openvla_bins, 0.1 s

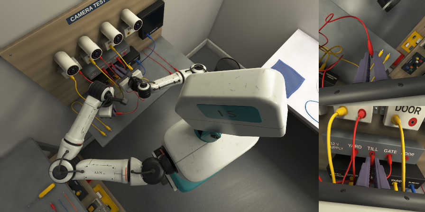R -247 -212 974, -67 -53 52, 72 -64 27, 10. L -229 35 873, -4 35 94, -2 94 -35, 10. Base. Camera 1038, 4 -34 -94

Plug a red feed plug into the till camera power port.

127 127 128 128 128 128 0 128 128 128 128 128 128 0 128 128 128
